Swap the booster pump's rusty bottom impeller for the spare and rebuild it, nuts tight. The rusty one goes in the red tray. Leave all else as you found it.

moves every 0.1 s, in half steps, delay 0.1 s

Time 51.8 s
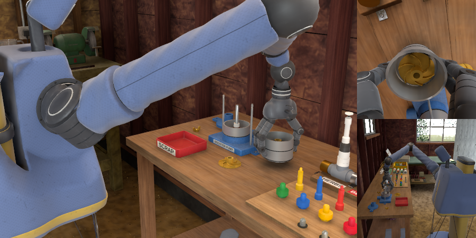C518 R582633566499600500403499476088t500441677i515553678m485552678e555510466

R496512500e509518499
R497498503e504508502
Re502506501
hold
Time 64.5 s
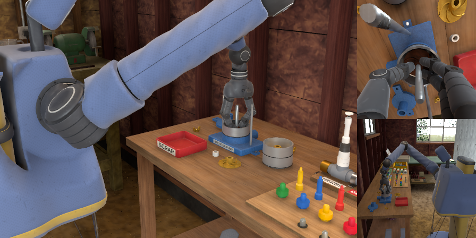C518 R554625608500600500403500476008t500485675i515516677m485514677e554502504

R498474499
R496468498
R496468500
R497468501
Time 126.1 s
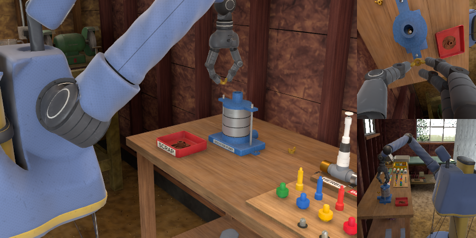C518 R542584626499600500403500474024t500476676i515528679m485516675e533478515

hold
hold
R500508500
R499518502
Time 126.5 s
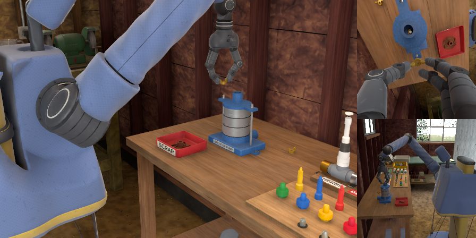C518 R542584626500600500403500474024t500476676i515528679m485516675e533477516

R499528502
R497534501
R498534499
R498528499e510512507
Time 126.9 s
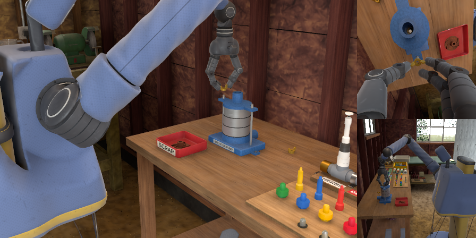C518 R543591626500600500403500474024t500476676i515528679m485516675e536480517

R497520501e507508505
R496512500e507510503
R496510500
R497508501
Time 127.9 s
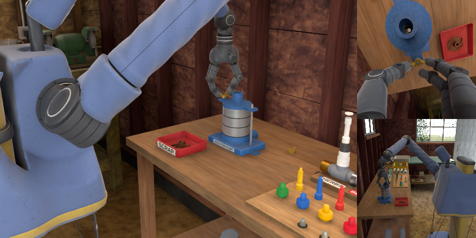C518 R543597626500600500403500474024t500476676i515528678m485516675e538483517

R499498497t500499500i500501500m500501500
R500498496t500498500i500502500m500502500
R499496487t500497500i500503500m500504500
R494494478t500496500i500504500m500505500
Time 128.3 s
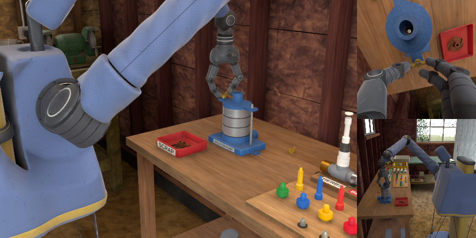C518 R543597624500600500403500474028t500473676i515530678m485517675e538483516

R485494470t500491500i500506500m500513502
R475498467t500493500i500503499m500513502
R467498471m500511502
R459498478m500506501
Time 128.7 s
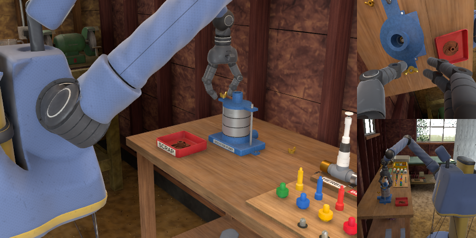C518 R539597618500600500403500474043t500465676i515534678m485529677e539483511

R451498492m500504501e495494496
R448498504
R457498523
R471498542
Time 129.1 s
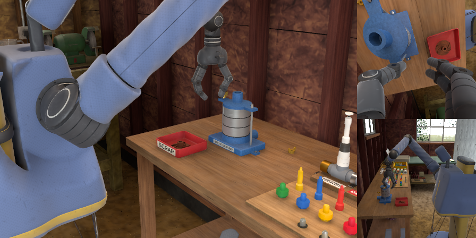C518 R529597618500600500403500474047t500464676i515534678m485534678e538481511

R494498550
R518498545
R536500527e501506522
R547500507t500497501
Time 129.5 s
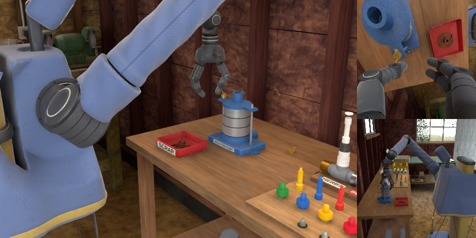C518 R532597627500600500403500474044t500467676i515534678m485534678e537482519

R542498483
R531498463t500496501
R507496453
R486496452
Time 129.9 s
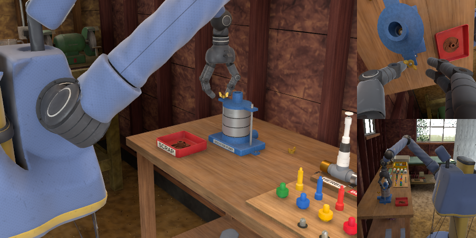C518 R539597621500600500403500474049t500463677i515534678m485534678e539483512

R462498466e498496473
R450498485
R450498511t500503500
R461498531t500504499
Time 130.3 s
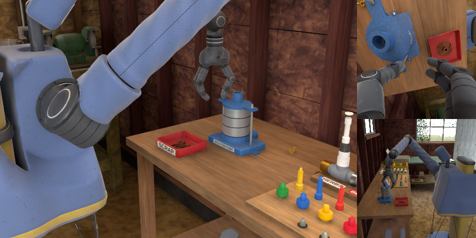C518 R530597617500600500403500474050t500461677i515534678m485534678e538482510

R478500545t500505499
R500498550
R524498541e498504536
R540500524
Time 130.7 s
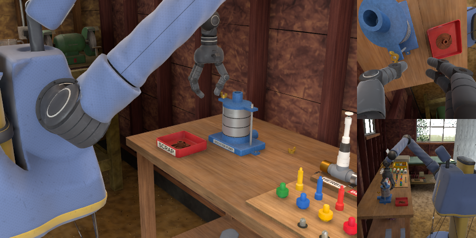C518 R530597626500600500403500474043t500468676i515534678m485534678e537482519

R546498500t500497501
R543498477
R524498458t500496501
R502498451t500496501
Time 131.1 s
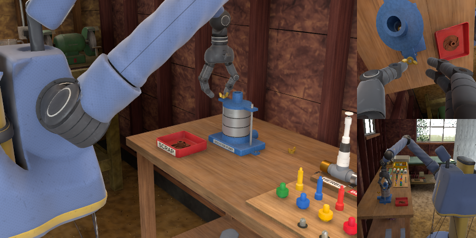C518 R539597624499600500403500474045t500466676i515534678m485534678e538483517

R478498456e501496461
R459498469
R449498493
R449498517t500503499
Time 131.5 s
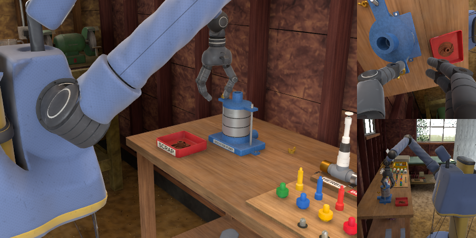C518 R534597616500600501403500474050t500461677i515534678m485534678e539482508

R464498537t500504499
R484498548
R509498545t500503499
R528500536t500501500e498504530
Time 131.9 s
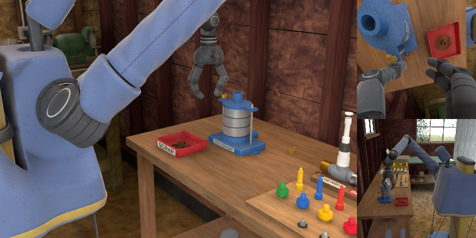C518 R529597625500600500403500474044t500467676i515534678m485534678e537482517

R536498518t500499500
R531498504t500497501
R516498498t500496501
Rt500495501
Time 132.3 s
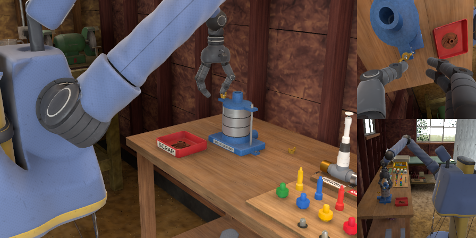C518 R535597627500600500403500474043t500468676i515534678m485534678e537482519

Rt500495501
Rt500495501
R501498498t500496501
R510498491
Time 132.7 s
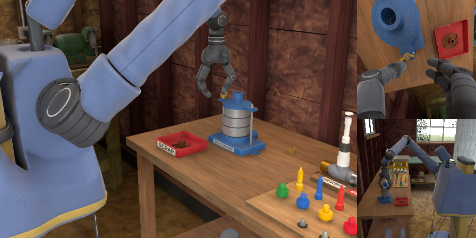C518 R535597627500600500403500474047t500464677i515534678m485534678e537482519

R516498483
R516498468
R506498455
R485498454
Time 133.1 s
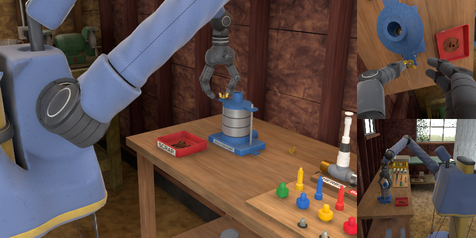C518 R539597620500600500403500474050t500461677i515534678m485534678e539483512

R465498465t500501500e498496473
R451498488t500503499
R448496510t500505499
R460498533
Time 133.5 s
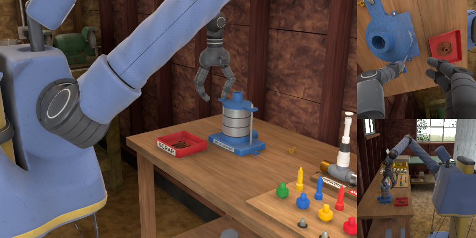C518 R530597617500600500403500474050t500461677i515534678m485534678e538482510

R478500547t500505499
R503498549t500504499
R524498541t500502500
R541500522e502504516
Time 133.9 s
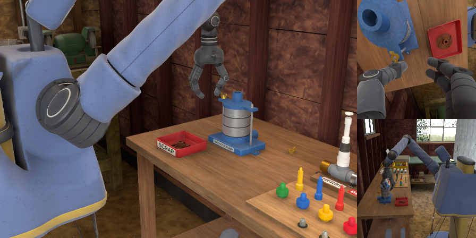C518 R529597625500600500403500474043t500468676i515534678m485534678e537482517

R548500501t500497501
R539498475t500495501
R524498458t500494501
R501496452t500495501
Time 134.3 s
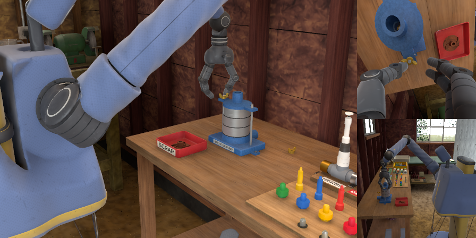C518 R538598624500600500403500474044t500467676i515534678m485534678e538483517

R478498456t500497500
R466498472
R464498489t500502500
R470498500t500504500e494496504
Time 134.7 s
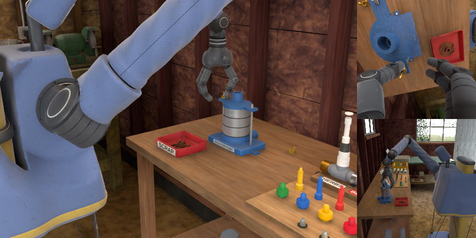C518 R534598616500600500403500474051t500460677i515534678m485534678e539482508

R479498504t500505500
R486496503t500505499
Rt500505499
hold
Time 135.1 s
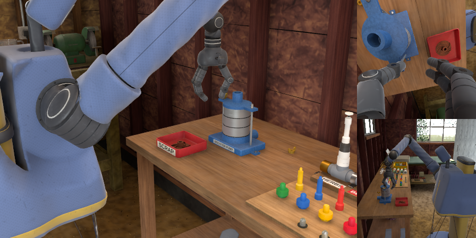C518 R531598616500600500403500474048t500463677i515534678m485534678e538482509

R497498501
R497498501
R503498499
R507496499
R507490494
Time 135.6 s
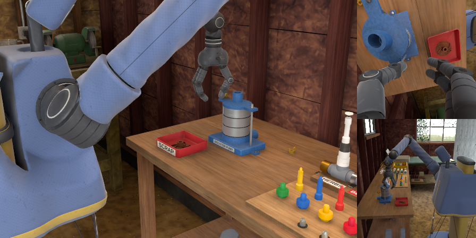C518 R532598616500600500403500474045t500466676i515534678m485534678e538482509

R504482491t500499500
R501470494
R501458498
R515446496t500499500
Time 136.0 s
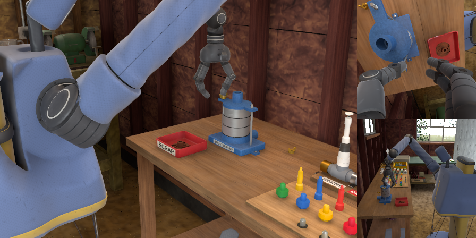C518 R533593615500600500403500474046t500465676i515534678m485534678e537481506

R533438488e480476481
R559446475e485482474
R581462469e497494472
R593484466e506506476
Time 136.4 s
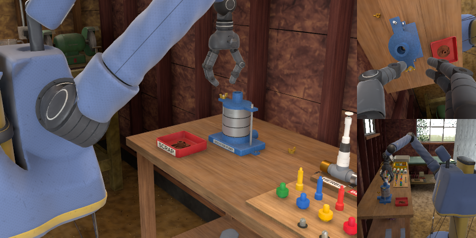C518 R543582611499600500403500474046t500465676i515534678m485534678e533476502

R596498465e510510482
R594512464
R591520465
R589532466
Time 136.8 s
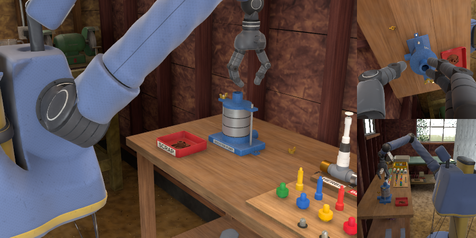C518 R567583602499600500403499474047t500465676i515534678m485534678e537479496

R586542467e526528496
R581552469
R575558473
R568570475
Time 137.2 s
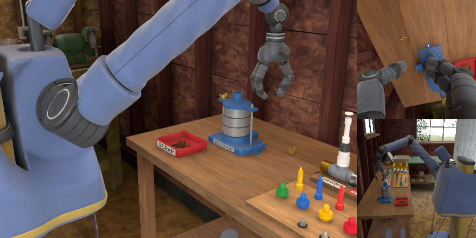C518 R585595595499600500403499474047t500465676i515534678m485534678e543486494

R560578478e554568491
R550584480e554574491
R539590484
R526592490e545572496
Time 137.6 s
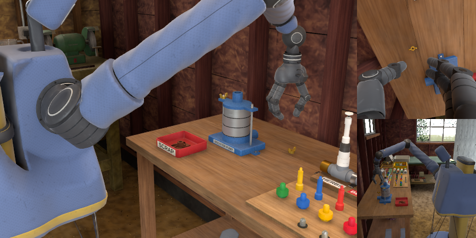C518 R597614590499600500403499474047t500465676i515534678m485534678e553500493

R516590494e549580493
R509576495
R503550499
R497522501
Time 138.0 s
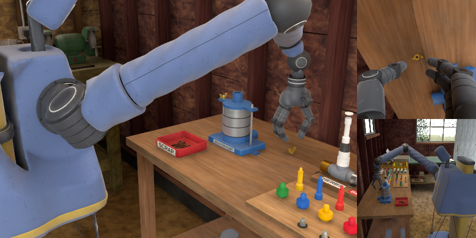C518 R600630589499600500403499474047t500465676i515534678m485534678e559510492

hold
hold
hold
R497514501
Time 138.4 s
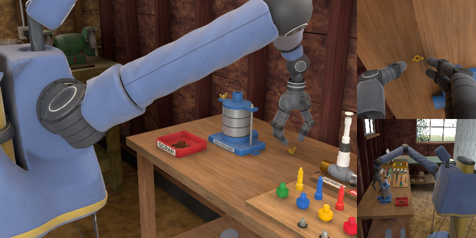C518 R600631589500600500403500474047t500465676i515534678m485534678e560512492

R497530501
R498530499
R496520498e514530497
R496514500e516534494
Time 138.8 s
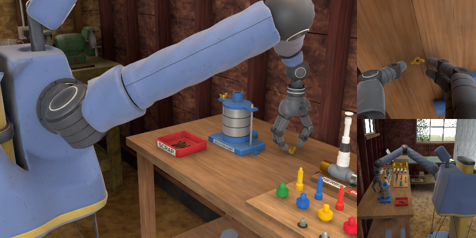C518 R600638589500600500403500474047t500465676i515534678m485534678e562517492

R497510501e515532496
hold
hold
hold
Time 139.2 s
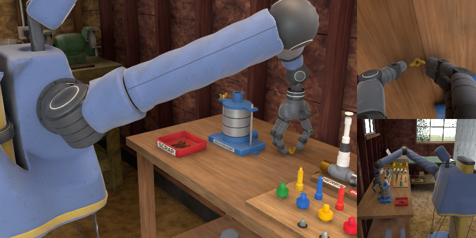C518 R600640589500600500403500474047t500465676i515534678m485534678e564520491

hold
Rt500504500i500497500m500496500
R498498499t500512500i500489500m500488500
hold
Rt500501500i500499500m500499500
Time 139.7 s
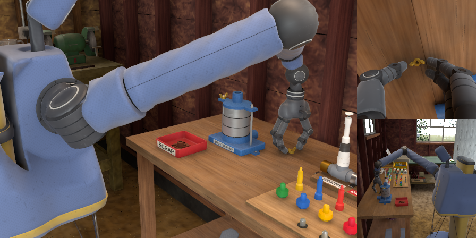C518 R600640589500600500403500474034t500471677i515529678m485528678e564520491

Rt500503498i500498499m500499499
Rt500507497i500494498m500497498
Rt500510497i500492498m500493498
Rt500508498
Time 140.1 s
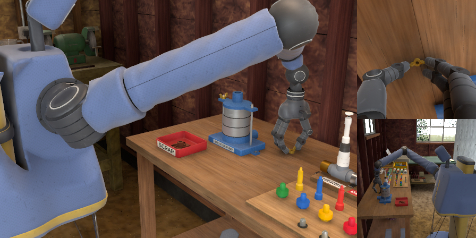C518 R600640589500600500403500474029t500474675i515528678m485524677e564520491

Rt500508498i500490498m500496499
hold
Ri500489497m500498500
R497494501i500488497m500498500
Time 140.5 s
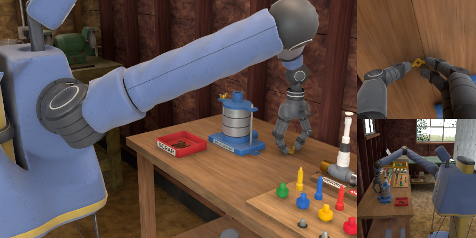C518 R600640589500600500403500474025t500476675i515529678m485519676e564520491

R497486501
R496474500
R493450501
R488426502
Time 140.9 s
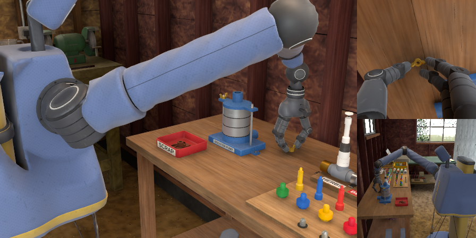C518 R600636589500600500403500474024t500476675i515529678m485517676e563517490

R477406503
R463398504e474450495
R454400506e470448498
R447402508e462436501
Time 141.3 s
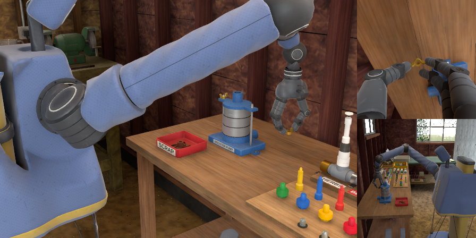C518 R596619590500600501403500474024t500476675i515529678m485517676e559510488

R440406507e455428504
R436408507e459438500
R431414509e456438501
R426420510e448432504
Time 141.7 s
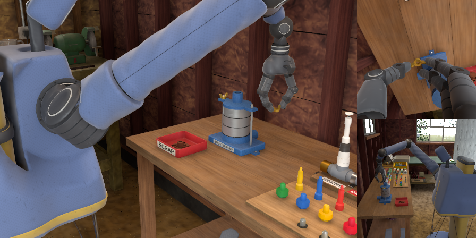C518 R583598591500600500403500474024t500476675i515529678m485517676e549495487

R424430509e456448501
R429446509i500487496
R447476506
R468498504
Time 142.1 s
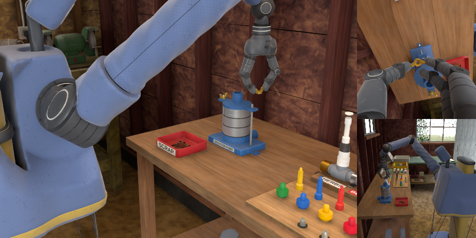C518 R566583593501600500403501474024t500476675i515529678m485517676e539483486

R484506502
hold
hold
R496496500
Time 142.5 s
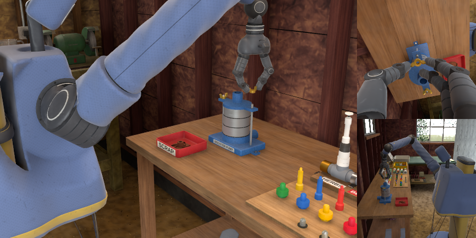C518 R564584594500600500403500474024t500476676i515528678m485517676e539483486

hold
hold
R497508501
R499518502
R500528500
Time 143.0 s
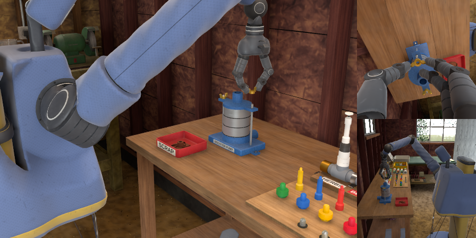C518 R564586594500600500403500474024t500476676i515528678m485517676e541484486

R500532500
R497532501
R497528501e510512502
R497518501e506508502
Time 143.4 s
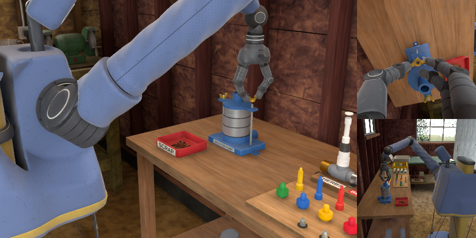C518 R564593594499600500403499474024t500476676i515528678m485517676e543487487

R496512500
R496510500
R498510499
hold
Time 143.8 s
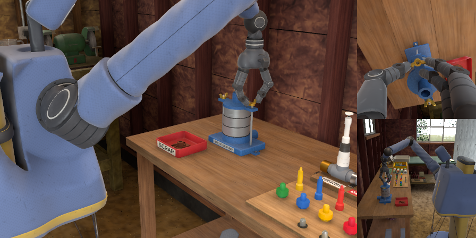C518 R564597594500600500403500474024t500476676i515528678m485517676e544489487

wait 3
Rt500506499i500491498
R499498497t500502499i500497499
Rt500499500i500501500m500501500
R498498495t500498500i500502500m500502500
